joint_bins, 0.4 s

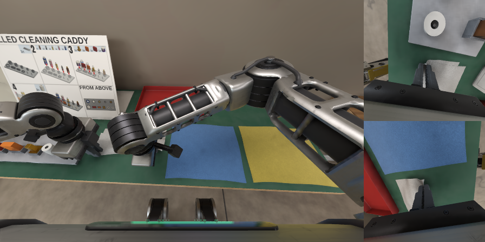R joints 82 -6 -100 108 64 -92 29, 300 93 22, 30 -1 -95, -95 5 -30, 2. L joints 57 80 -74 135 74 -82 -38, 294 290 14, 2 0 -100, 100 -6 2, 8. Torso joints 346. Base. Head 0 52. Camera 115 0 412, 62 0 -79, 0 -100 0

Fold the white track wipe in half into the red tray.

128 128 128 128 128 128 128 0 128 129 128 128 129 128 129 8 128 128 128 128 128 128
